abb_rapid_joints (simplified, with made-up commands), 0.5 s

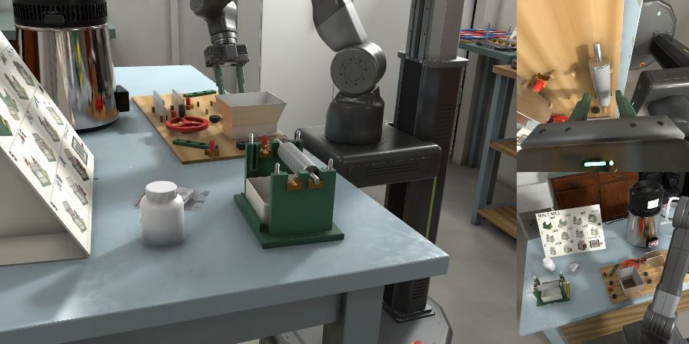R joints 43 31 99 21 71 36, 314 -220 885, 0 47 -88, -100 0 0, 46. Torso joints 398. Base. Camera 823 1241 1256, -35 -86 -36, -93 37 3
MoveAbsJ [43.3,31.3,99.2,20.9,70.9,35.8], v10, fine, tool0;
g_MoveTo 46.5;
Set_torso [398.3];
Set_base [0.0,0.0,0.0];

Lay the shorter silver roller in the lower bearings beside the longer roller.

MoveAbsJ [43.3,34.0,100.0,21.4,67.6,34.5], v50, fine, tool0;
Set_base [0.1,0.0,0.0];
